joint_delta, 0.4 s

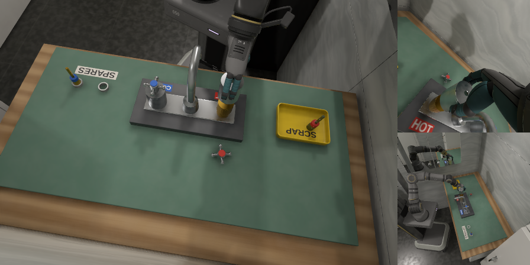R joints 73 -42 95 105 45 38 -3, 438 295 171, 0 0 -100, 98 22 0, 46, tips 13 10 104, 20 69 105, 6 69 105. Torso joints 481. Base. Camera 752 372 616, -35 -16 -92, -53 85 5

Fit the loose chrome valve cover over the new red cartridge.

R523492550524527451485485t500514498i499494499m500492498 B500500500
